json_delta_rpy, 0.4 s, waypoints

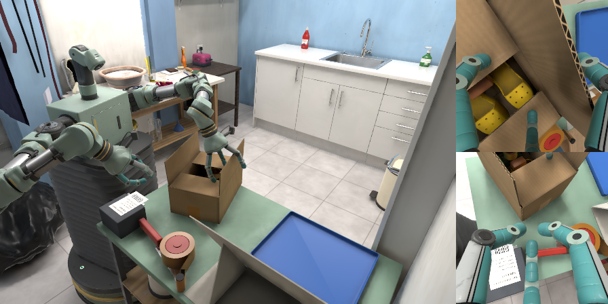R 447 -213 994, 40 54 -74, 57 -78 -26, 20, tips 0 -18 147, 15 9 147, -16 9 146. L 636 17 935, 44 3 -90, 90 7 44, 120, tips 0 69 147, 58 -34 147, -60 -34 147. Base. Camera 1006 -832 1544, -34 79 -50, 91 41 1

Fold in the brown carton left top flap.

{"right": {"position": {"x": -55.3, "y": 66.3, "z": 0.7}, "rotation": {"roll": -21.1, "pitch": -15.7, "yaw": 32.7}, "thumb": {"thumb_x": 0.0, "thumb_y": -0.5, "thumb_z": -0.4}, "index": {"index_x": 0.2, "index_y": 0.2, "index_z": 0.1}, "middle": {"middle_x": 0.0, "middle_y": -0.1, "middle_z": -0.1}}, "left": {"position": {"x": 0.1, "y": 1.0, "z": -3.9}, "rotation": {"roll": 0.3, "pitch": 0.0, "yaw": -0.1}, "grip": 0.89, "thumb": {"thumb_x": 0.0, "thumb_y": 0.2, "thumb_z": 0.0}, "index": {"index_x": 4.3, "index_y": -2.4, "index_z": -1.7}, "middle": {"middle_x": -1.8, "middle_y": -4.3, "middle_z": -0.7}}, "base": {"forward": -0.1, "left": -0.2, "turn_left": 0.0}}
